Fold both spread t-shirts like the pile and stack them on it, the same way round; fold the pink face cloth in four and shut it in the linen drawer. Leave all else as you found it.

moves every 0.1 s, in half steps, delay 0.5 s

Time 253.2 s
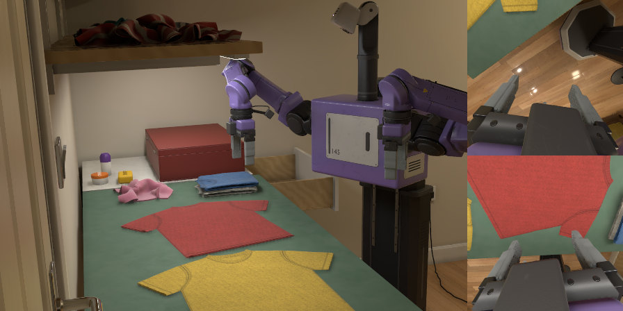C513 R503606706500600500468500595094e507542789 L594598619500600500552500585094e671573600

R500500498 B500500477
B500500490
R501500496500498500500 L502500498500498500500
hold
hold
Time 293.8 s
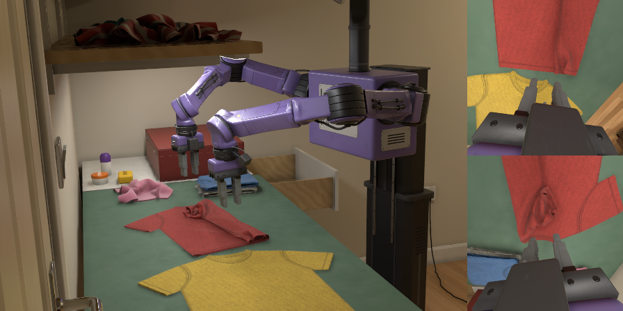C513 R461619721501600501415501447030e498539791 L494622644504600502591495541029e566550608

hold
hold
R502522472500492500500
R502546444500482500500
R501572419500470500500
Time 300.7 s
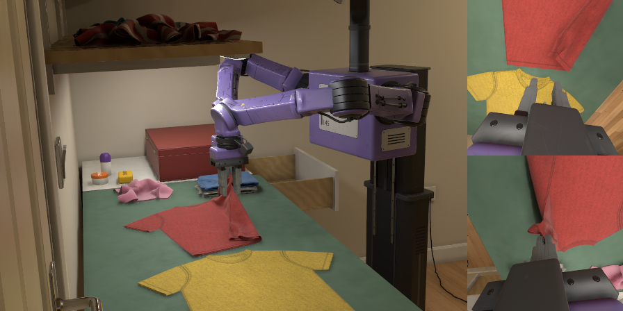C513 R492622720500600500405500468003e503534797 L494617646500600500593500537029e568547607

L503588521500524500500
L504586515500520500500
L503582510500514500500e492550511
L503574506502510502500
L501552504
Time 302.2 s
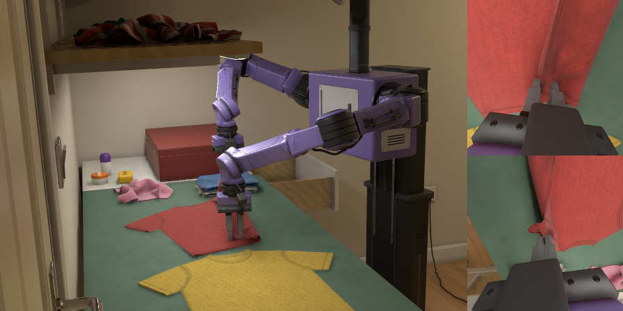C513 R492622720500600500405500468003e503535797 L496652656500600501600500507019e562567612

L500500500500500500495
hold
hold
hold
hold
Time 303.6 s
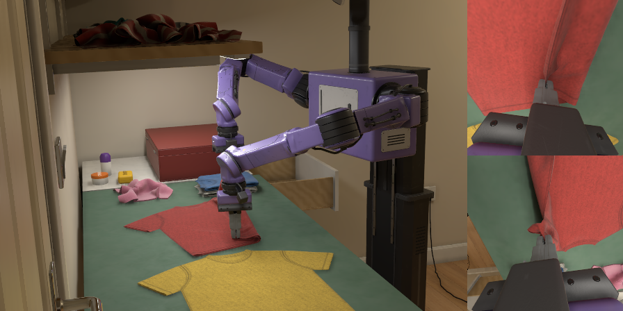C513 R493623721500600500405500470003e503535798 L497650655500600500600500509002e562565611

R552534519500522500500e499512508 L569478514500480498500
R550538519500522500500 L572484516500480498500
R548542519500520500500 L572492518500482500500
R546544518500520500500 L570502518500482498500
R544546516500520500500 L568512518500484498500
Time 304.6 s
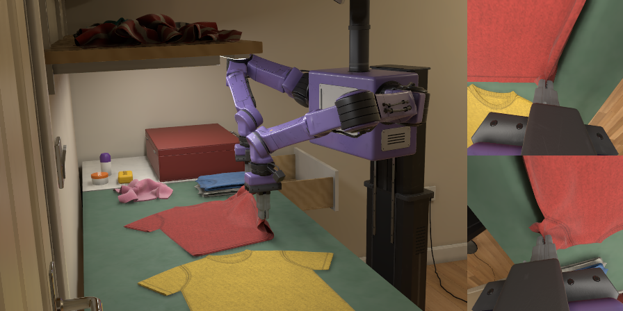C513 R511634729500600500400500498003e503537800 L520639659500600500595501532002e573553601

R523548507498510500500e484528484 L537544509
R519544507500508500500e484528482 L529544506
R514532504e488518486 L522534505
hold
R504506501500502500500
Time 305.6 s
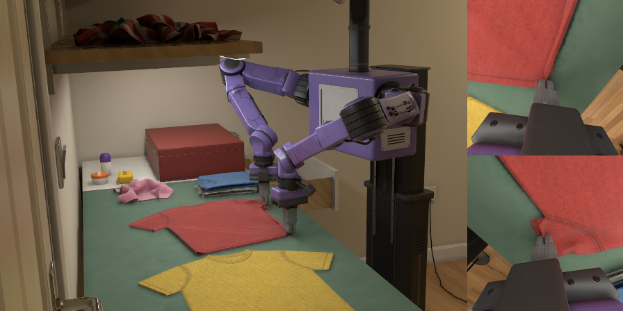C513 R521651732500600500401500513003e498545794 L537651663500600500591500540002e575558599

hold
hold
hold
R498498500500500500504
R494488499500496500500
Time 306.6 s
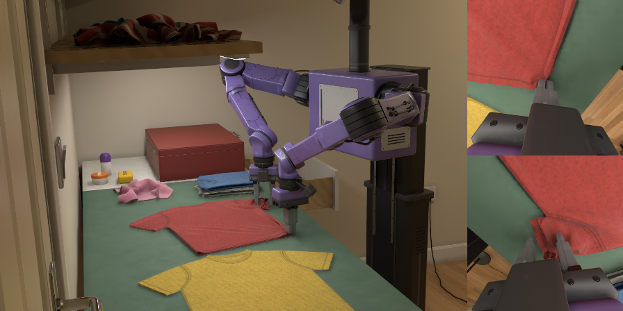C513 R521651732500600500401500514040e498545795 L537651663500600500591500540002e575559599

R475472507e519498535
Re509502519
hold
R498498500500498500500 L500500498
hold
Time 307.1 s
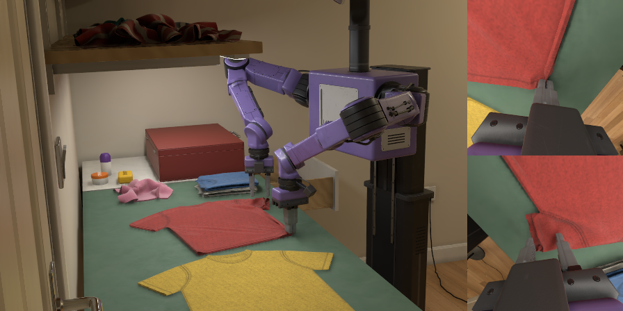C513 R517643733500600500400500505040e502541800 L537651663500600500592500540002e575559599

hold
hold
R510506503508504501497
R517512508514508500494
R527522512520510501500
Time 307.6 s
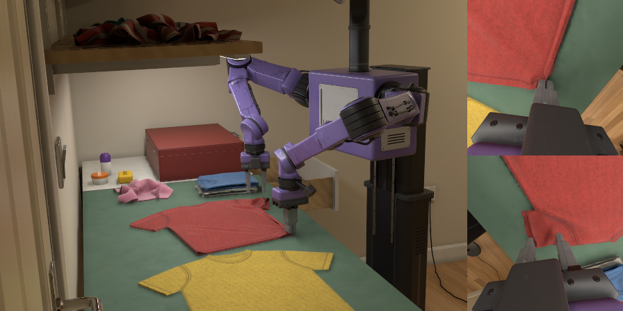C513 R514640734500600500400500500040e504541804 L537651663500600500592500540002e575559599

R530532514524512499500
R534542517524512499500
R534546515522512499500
R525536511514510500500
hold
hold
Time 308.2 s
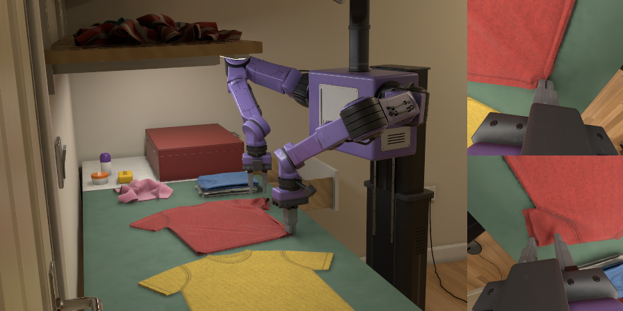C513 R516642735500600506400500503034e502539799 L537651663500600499591500540002e575559599

hold
hold
hold
hold
R500502500
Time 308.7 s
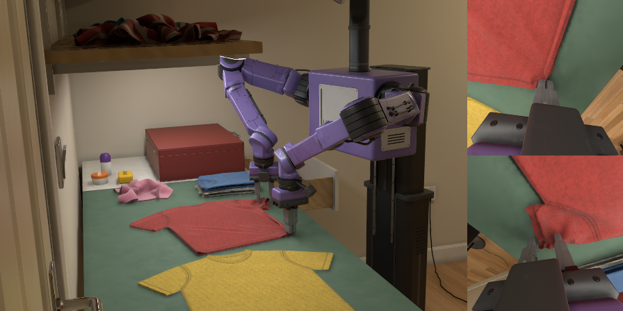C513 R522649737501598519401499510034e496539784 L537651663500600500592500540002e575559598

R502504500
R502506500
R500506500
R500506500
R500506502
R500506502
R500506502
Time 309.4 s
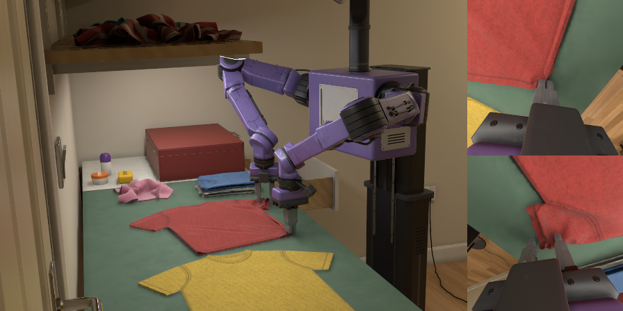C513 R522650737502598519401500511034e496540784 L537651663500600500592500540002e575559598

R500506502
R502508502
hold
R500506500500500500492
R500506502
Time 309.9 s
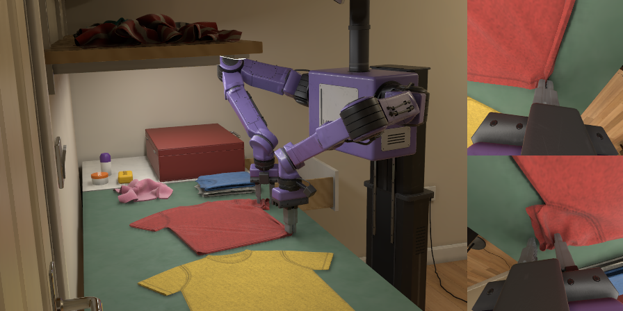C513 R522651738502598519401499511034e496540783 L537651663500600500592500540002e575559598

R498506502500500498494
hold
R498504502500500498494
hold
R498504502500500498494
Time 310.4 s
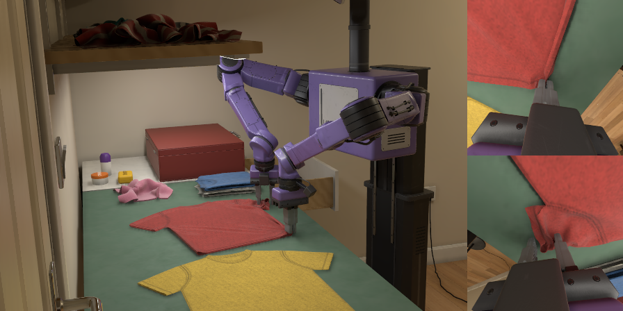C513 R522652738501598519401499511027e495541783 L537651663500600500592500540002e575559598

hold
R498504502502500498497
R496504501
hold
R496504501
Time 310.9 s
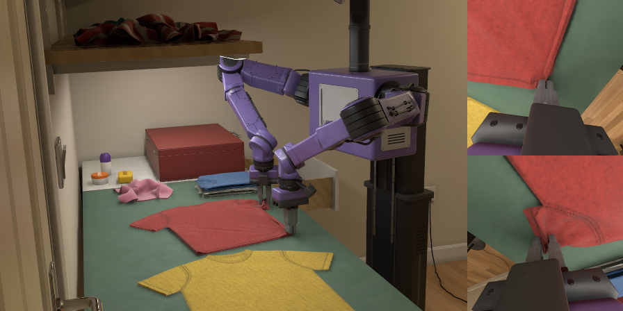C513 R521652738501598519401499511015e495541783 L537651663500600500592500540002e575559598

R496506501500500500500
hold
R496504501
hold
hold
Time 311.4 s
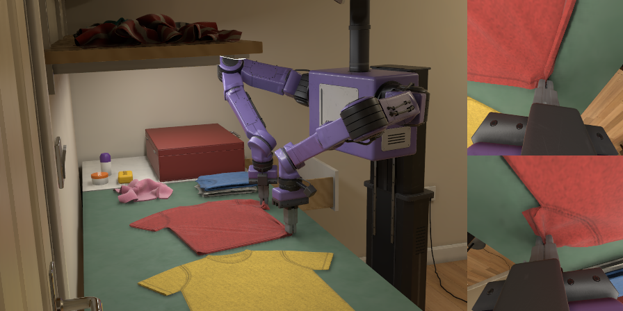C513 R521652738502598519401500511005e496541783 L537651663500600500592500540002e575559598

hold
R496486501498494498500 L498494500503500496500
R494468501497490495500 L498488500503498494500
R490448499493484495500 L494480499503498490500
R486436496493482495500e530474561 L494478497503500490500
R481430493491480493500 L491476495505500491500
R473428490493478491500 L487476492505500491500
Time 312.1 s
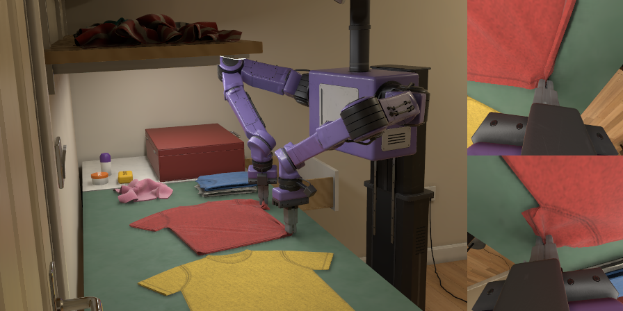C513 R521652738502598519401500511005e496541784 L537651663500600500592500540002e575559598

R463428487491476491500 L481474491506500489500
R454430482491474491500 L477474491506500487500
R444432478491472489500 L471476488506500487500
R435438475491472489500e513500522 L470478486506500487500
R425444469492472487500e503502506 L464480481506500487500
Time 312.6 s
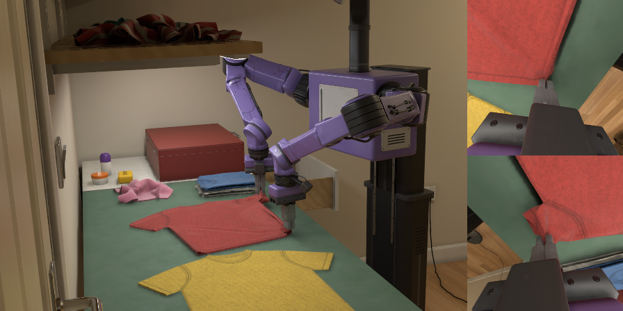C513 R517640737504599514400505498005e502536796 L535647662506600503591493541002e576557598

R420454467492470487500e493504493 L460484480506500487500
R414466464492470487500e483504473 L456488480506500487500e486510514
R414476464494470487500e478506467 L456492480506500487500e482512514
R435488473495478491500 L468494485
L481496491
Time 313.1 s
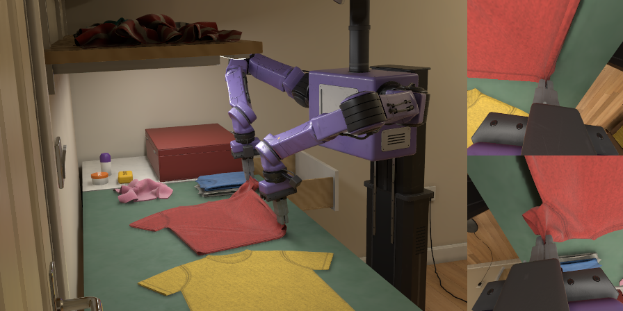C513 R508628733509599509402510481005e506534802 L531643660514599506590485540002e575555599

hold
hold
hold
hold
hold
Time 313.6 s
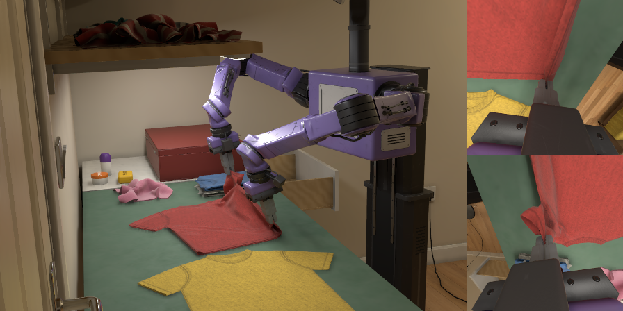C513 R492622727516598507409517463005e503535798 L523640656522597510589476539002e572556601

hold
hold
R472502486501492496500 L489502494503498496500
R443506472503482492500 L478504487505498493500
R421518461503474490500 L466508483506500489500
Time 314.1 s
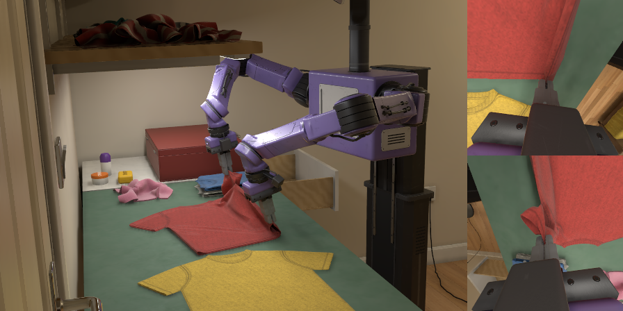C513 R491622727516599507409517461005e503535797 L522640656522597510589476539002e571557602

R415532458505470491500 L462514481506500487500
R419546458505470491500 L464516483506500487500
R424556463505470493500e465552416 L470520486506500487500
R434564469503470492500e471556421 L474522486506500487500
R441570474503472492500e476560426 L475524489506500489500
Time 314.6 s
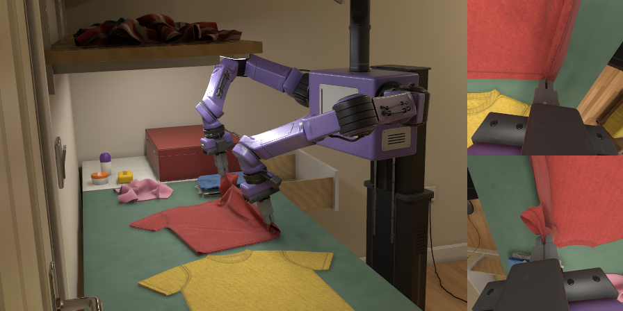C513 R485623724518598509413520455005e500535791 L520641655525596512588472539002e570558603

R451572477505472495500e482558429 L479524491506500489500
R458572482505474495500e487558436 L483524492503500490500
R470566486505476497500e492552444 L489522494503500490500
R477560489505478497500e495550451 L492520497503500490500
R487550494505478497500 L494516497503500490500
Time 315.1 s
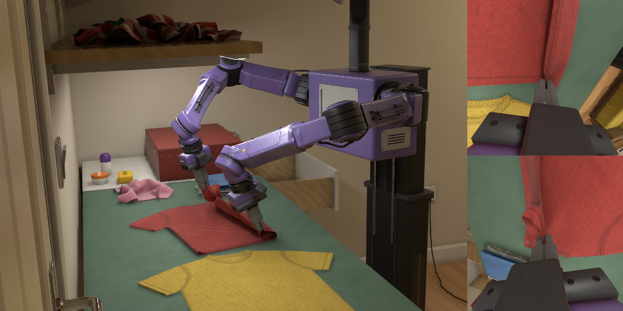C513 R471632717522596516424527441005e494542777 L514644652534593515585463538002e565561607

R490538497505480497500 L496514499503500492500
R496524497 L498508498503500494500
R498512498
hold
hold
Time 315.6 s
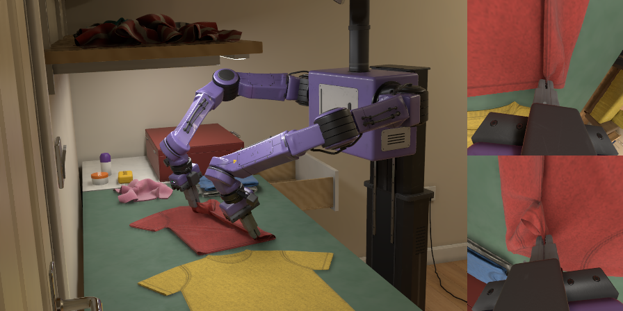C513 R463646714522594524437533429005e491555762 L511649651541589518582455537002e561567613

hold
hold
hold
hold
R494492497497500504522 L494492499500500502522
R487484494495498505527 L486486496499502504526
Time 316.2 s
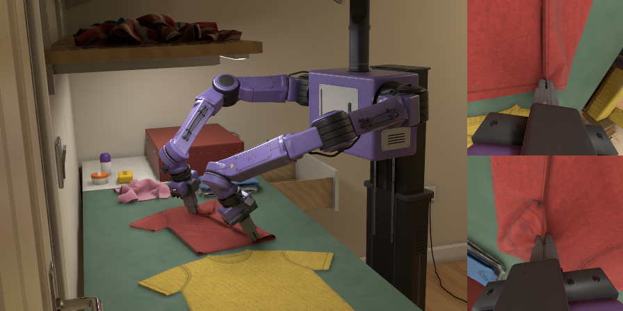C513 R463650713522594527442534426005e491557760 L510650650543588519581453536002e560568615

R475480489493498509500 L473482490497502506500
R470480486488500511500 L462484483495500509500
R469478488486500512500 L460484482494500513500e495494505
R471474490484500512503 L464484483492500517500e505488495
R479470493484500512500 L474480486491500519500e512484484
R482464498484500512500 L478476487491500521500
R484460500484500512500 L481472489491500523500
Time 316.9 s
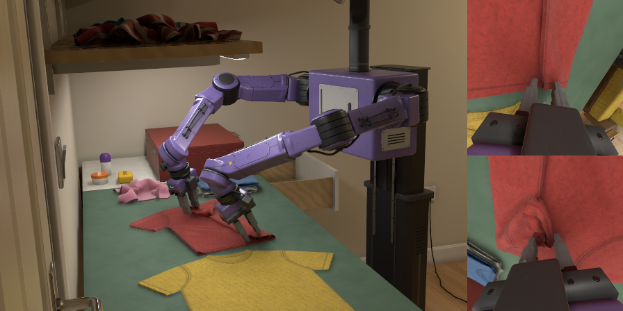C513 R460647712518596523441529425032e491556761 L507648649541590518582456536028e559567616

R484458502484500512500 L481470491491500523500
R486454502486502510500e506480545 L479464493489500523500
R487452504489502509500 L477462495489500523500
R489450509491504507500 L474458496491500523500
R488448511493504507500 L472454498491500521500
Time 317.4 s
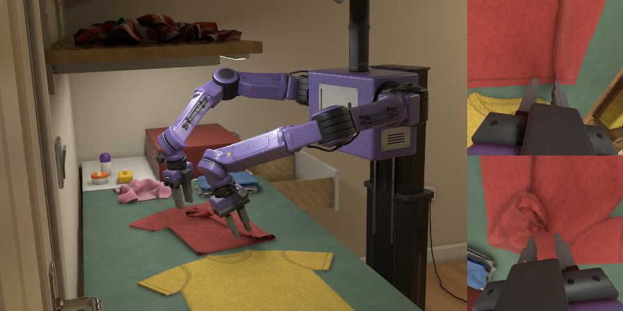C513 R455642711511598514439518423035e491552765 L502644646530594513586467538028e560565614

R490448513493506507500 L472452498491500521500
R492448513493504505500 L472450498491500519500
R492448515493504505500 L472450500491500519500
R492450515494504503500 L474450500494500517500
R494464511 L482464501
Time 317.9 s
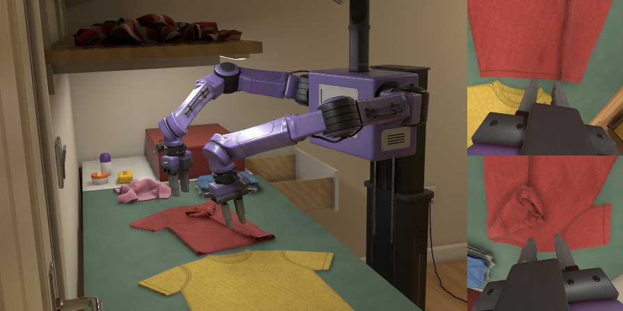C513 R452632712503600505437506423035e493547775 L496636645513599506590485540028e563557610

R499482506498502502500 L490480501497500508500
hold
R500498500
hold
hold
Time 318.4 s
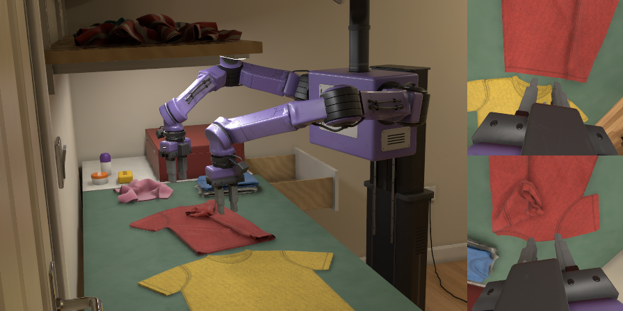C513 R451622714500600501435501424035e494543780 L491627645502600501591498540028e564552610

R500500500 B501500500
B510500500
B525500500
B539500500
B545500499
B543500499
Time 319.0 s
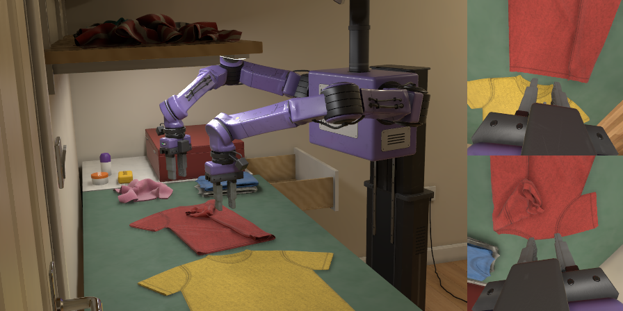C513 R451621715500600500434500424035e495542782 L491626645500600500592500540028e564550610

B531500500
L508494503500500500500 B514500500
L511492506
hold
hold
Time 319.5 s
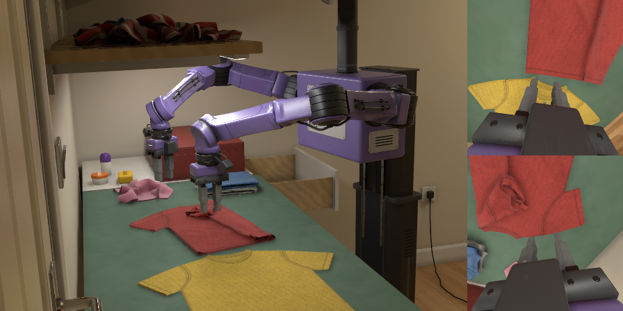C513 R435621707500600500434500425035e478542774 L475626637500600500592500540028e547550601

hold
hold
hold
hold
hold
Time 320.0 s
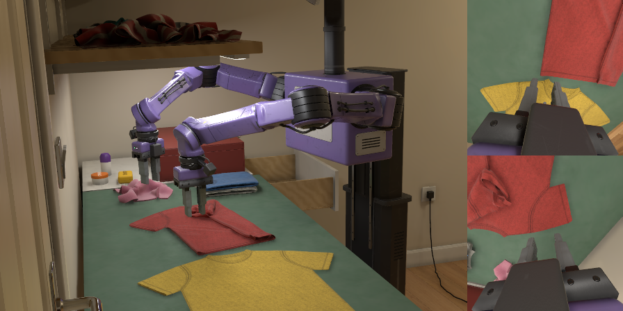C513 R431620705499600500434500425035e475542772 L471626635500600500592500540028e544550600

hold
hold
R485520490500498500500 L501518496
R474538480500494500503 L505534495
R465556473500492500500 L509552493
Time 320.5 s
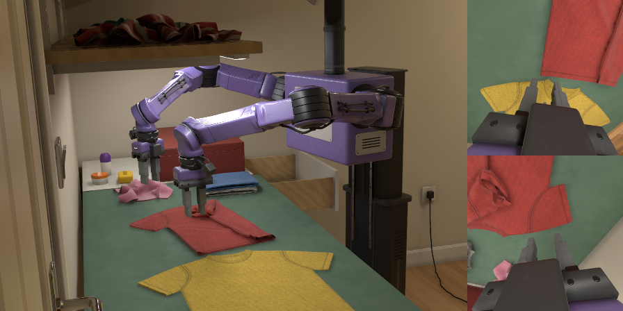C513 R431621705500600500434500425035e475542772 L470626635500600500592500540028e544550600

R460568468500490500500 L507564491
R460578468500488500500 L505570491500498500500
R462584470500488500500 L505570493e498540498
R467586475500488500500 L505570497
R472584480500490502500 L505568497
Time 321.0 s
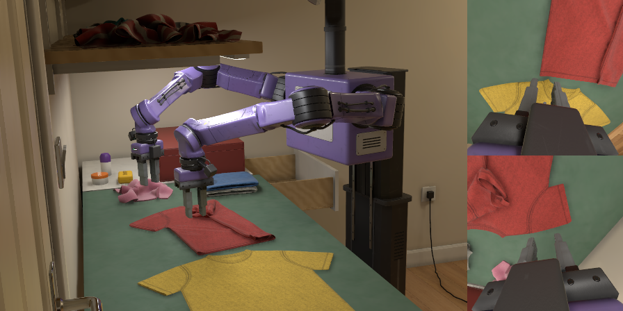C513 R429623704500600500435500424036e474543770 L471628635500600500592500540028e544551600

R478582485500490502500e497562461 L503566496
R483576490498492502500 L503560496
R491556495 L502540498
L500522500
R498510498500498502500
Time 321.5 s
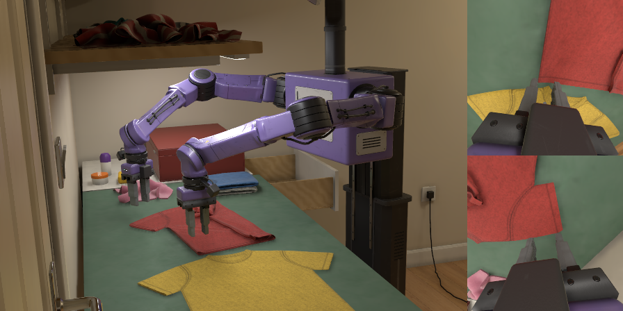C513 R422638698501600500441501419038e471553758 L472641633500600500591500541028e544558600

hold
hold
R500502500
hold
L502502500
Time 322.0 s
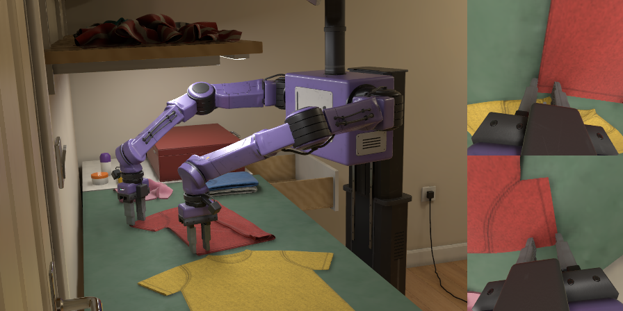C513 R418651696500600500445500417038e471563752 L472651633500600500591500541028e543563601

R502504500 L502504500
R502506500 L502506500
R500508500 L500508500
R500508500 L500508500
R500508500 L500508500
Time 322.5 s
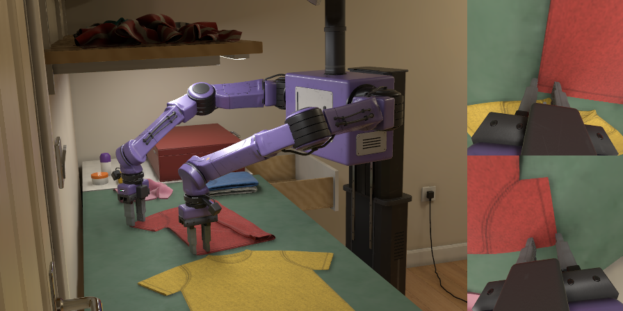C513 R418652696500600500445500416038e471563751 L472652633500600500591500541028e543564601

L500508500
hold
hold
R500508500500500498492 L500506500500500500494
R502506502 L502506500
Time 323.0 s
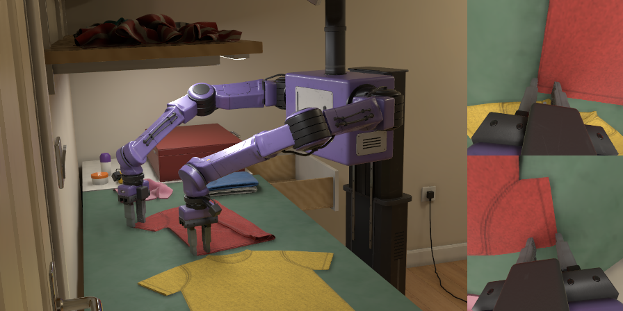C513 R418653696500600500445500416038e471563751 L472653633500600500591500541028e542564601

R501508504500500498495 L502506500500500500497
R503506505
R503506506502500500494 L502506500500500500494
R503508508 L504506501
R503508508502500500495 L504508501500500500497
R503506508 L506508503
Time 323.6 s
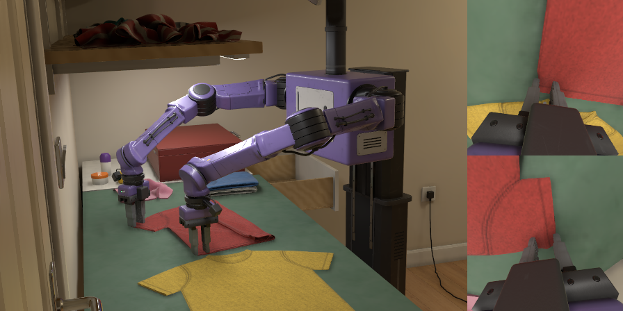C513 R418653696500600500445500416030e471564751 L473653633500600500591500541022e542564601

R503506508500500498494 L506506503500500500496
R503508508
R503508508500500500497 L506508501500500498497
R505508509 L506508503
R505506509 L506506503
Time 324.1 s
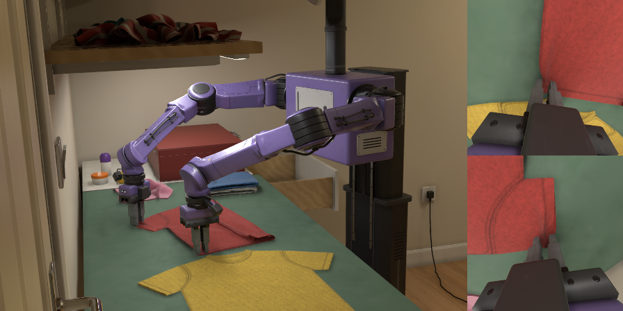C513 R419653697500600500445500416015e471563752 L473653633500600500591500541012e543564601

R505508509 L508506503
R505508509
R503506508502500498500 L506508503500500500490
hold
L504506501
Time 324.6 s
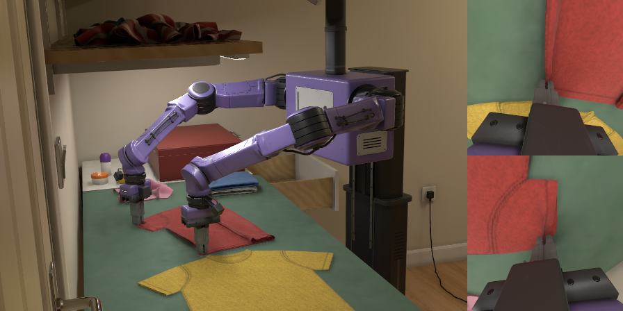C513 R420653697500600499445499416004e471562754 L474653634500600500591500541003e543563600

hold
hold
hold
R501490504500506500500 L502502500
R503474506498512502500 L504498501500498502500
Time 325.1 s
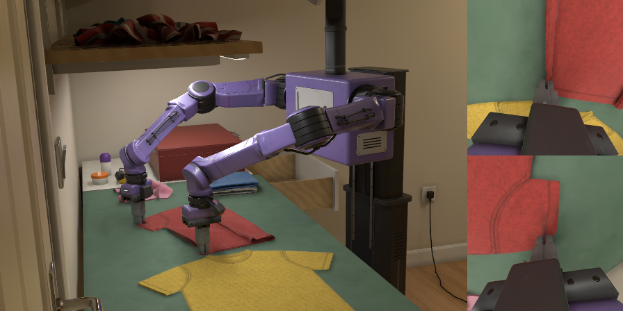C513 R420653698500600499445499416004e471562755 L474653634499600500591501541002e543563600

R507456507495518503500 L504492501497498504500
R513442508495520503500 L506486503497500508500
R521436509495522505500 L508482503497500510500
R527434512493526505500 L512480504496500512500
R536434517493528505500 L514480504494500511500
R545436522493528507500e517448567 L516482504494500511500
R557438526493530507500e522450574 L519482507494500511500
